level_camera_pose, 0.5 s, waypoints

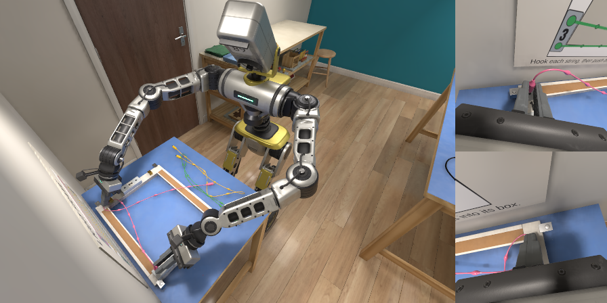R -487 704 430, -33 87 -37, -76 -1 66, 0. L -210 671 193, -75 51 -42, -48 0 87, 10. Base. Camera 741, -1 71 71, 100 1 0
R378676357467587463424499566000 L448668298425551458452500587010 B500500500

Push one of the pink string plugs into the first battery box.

L447676299424550458451500587000
